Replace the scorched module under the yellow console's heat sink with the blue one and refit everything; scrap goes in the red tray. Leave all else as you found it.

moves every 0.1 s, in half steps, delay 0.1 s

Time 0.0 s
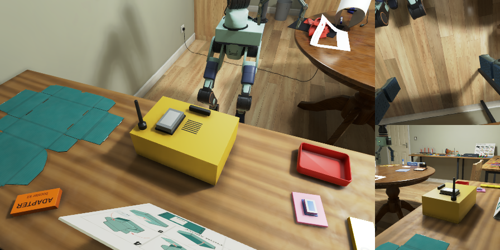C545 R591588482500600501594500467138e570497565

hold
B502501500
B508502500
B517504500
B526506500
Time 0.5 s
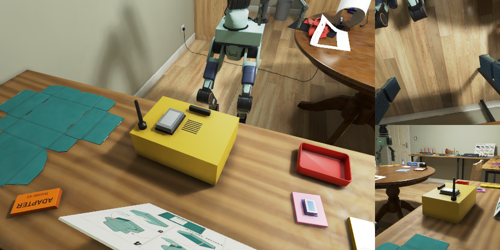C545 R591588480500600500594500467138e570497564

B535509500
B542511500
B549513500
B553514501
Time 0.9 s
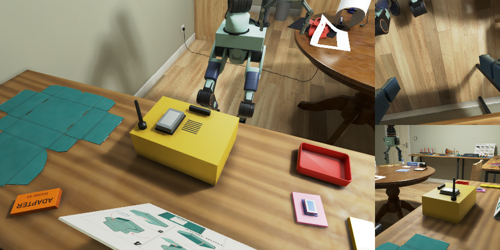C545 R590588466500600500594500467138e569497549

B558515501
B562515500
B565516500
B567517500
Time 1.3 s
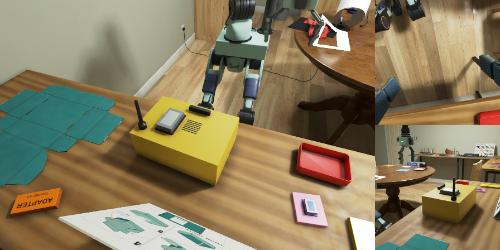C545 R587588437500600501594500467138e567497523

B567518500
B566517501
B566517501
B564516500
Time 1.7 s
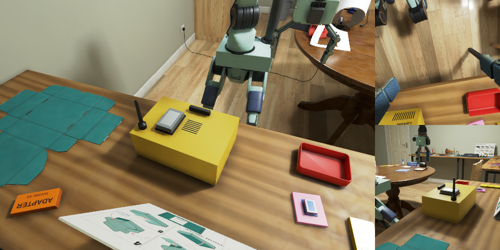C545 R585588406500600501595500467138e565497493

B559515500
B554514500
B549513500
B543511500
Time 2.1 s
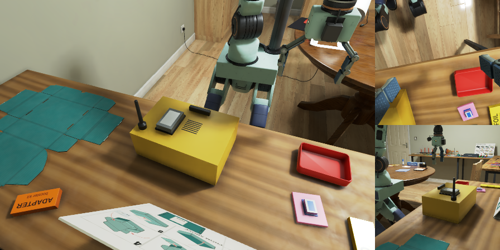C545 R583588380500600501595500467138e562497466

B535509501
B528507501
B519505500
B511503500
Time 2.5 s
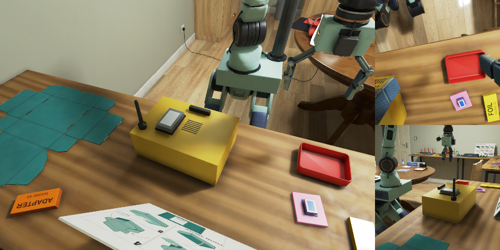C545 R582588365500600501595500468138e561497449

hold
hold
hold
hold
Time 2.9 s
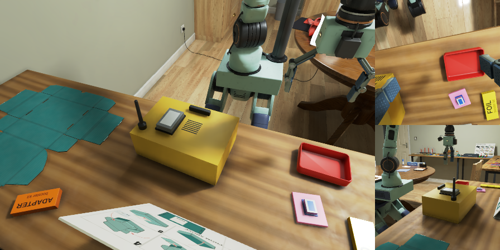C545 R582588364500600501595500468138e561497446

hold
R488498500500540500460
R469496499500582500460
R441492497500600500460
R417490497500604500460
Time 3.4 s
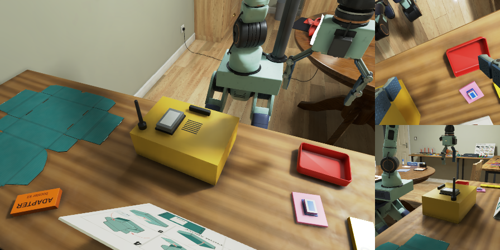C545 R579588364500600501581500441131e560497447

R396486495500602500460
R384484495500596500460
R380484495500588500460
R380484495501582502466
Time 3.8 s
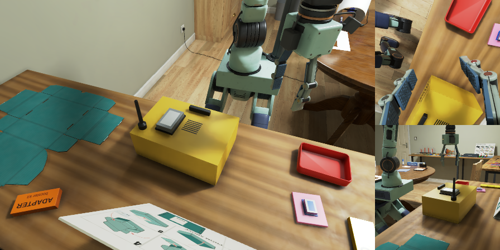C545 R558585363501600501519500402076e558497449

R381484497501576502500
R380484495499574503500
R380484495499572503500
R381484494501572502500
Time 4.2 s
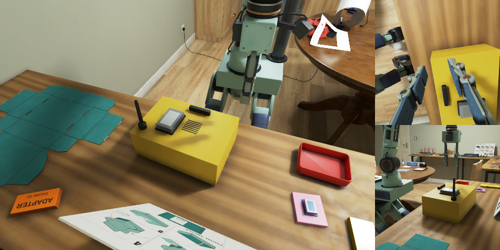C545 R532582362501600500460501408042e555497445

R381486494500570500500
R382486496498572501500
R382486496499574503500
R384484495499578503500
